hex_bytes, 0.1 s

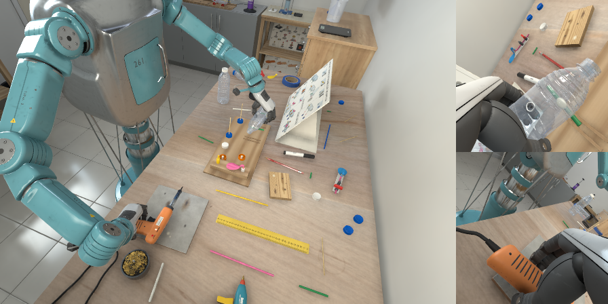R -234 674 318, 0 100 9, 10 -9 99, 39, tips 15 20 124, 21 73 125, 4 74 125. L 181 599 792, -4 98 21, -86 -14 50, 30, tips 16 -24 123, 21 -68 124, 4 -70 124. Base. Camera 1471, 5 72 70, 100 -7 0

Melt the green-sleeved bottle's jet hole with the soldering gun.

7D68027BF8267D3816C0580080080080080080080080080082D7D079B84276E892D60800800800800800800800800800800800800
